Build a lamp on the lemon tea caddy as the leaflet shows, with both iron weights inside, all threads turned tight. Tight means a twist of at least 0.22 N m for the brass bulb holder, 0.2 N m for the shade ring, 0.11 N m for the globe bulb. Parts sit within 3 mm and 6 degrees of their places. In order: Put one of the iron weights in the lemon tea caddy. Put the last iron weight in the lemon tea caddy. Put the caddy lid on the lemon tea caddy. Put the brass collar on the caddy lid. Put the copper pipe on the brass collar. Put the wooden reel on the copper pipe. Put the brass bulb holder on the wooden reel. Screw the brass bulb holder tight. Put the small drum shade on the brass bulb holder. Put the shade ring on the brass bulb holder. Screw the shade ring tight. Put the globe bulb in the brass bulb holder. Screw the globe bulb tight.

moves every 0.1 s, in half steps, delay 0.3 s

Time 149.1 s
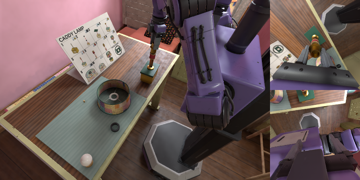C550 R588574401500600500546500589094e614549475 L535613421500600499524500403030e535532342

L502496499500504500500
L502498499500528500500e479506497
L502500499500558500500
L502500499500596500500
L502500499499622498500e437532494
L499500498499638498500
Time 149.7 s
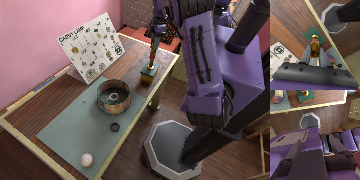C550 R588574401500600500546500589094e614549475 L535613421499600500513500401030e533532341

L499500498499644498500e427548496
L499500498499646498500
L501500497499646498500e434556501
L501500497499646498500
L501500497499646498500e445562506
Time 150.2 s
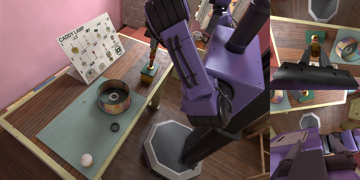C550 R588574401500600500546500589094e614549475 L535613421499600500428500431030e520540340

L499500498499646498500
L500500500500646500500e455566512
L500500500500646500500
L500500500500646500500e465568512
L500500500500646500500
